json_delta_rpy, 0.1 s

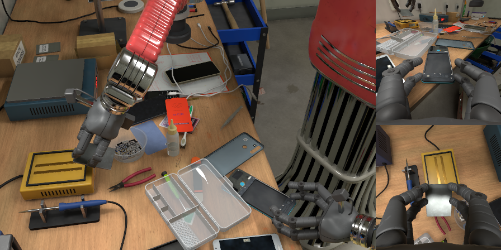R 765 -135 841, 43 -29 -85, -55 -84 1, 36, tips 18 -26 147, 18 26 147, -18 31 148, -18 -31 148. L 439 164 746, 33 -90 -30, -94 -34 0, 63, tips 18 39 146, 18 -39 147, -18 -41 147, -18 41 147. Camera 875 475 1452, -38 -62 -69, -85 52 -1

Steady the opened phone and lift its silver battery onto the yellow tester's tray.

{"right": {"position": {"x": 14.1, "y": -11.1, "z": -6.9}, "rotation": {"roll": 0.4, "pitch": 0.4, "yaw": 1.8}}}
